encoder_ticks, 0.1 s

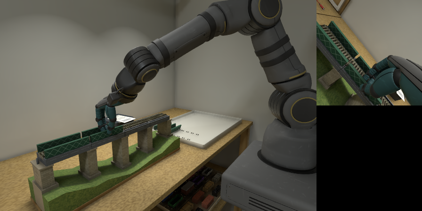R joints -30 21 24 100 -61 45 83, 445 333 997, 11 -2 -99, 99 10 11, 7, tips 13 30 104, 18 51 106, 3 50 105. Torso joints 539. Base. Camera 6 622 1181, 64 -74 -23, -76 -65 -1
1704,2288,2318,3181,1356,2561,2996,7,13,30,104,18,51,106,3,50,105,539,0,0,2048

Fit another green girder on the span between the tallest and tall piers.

1704,2288,2318,3181,1356,2561,2996,13,13,26,104,18,52,106,3,52,105,539,0,0,2048
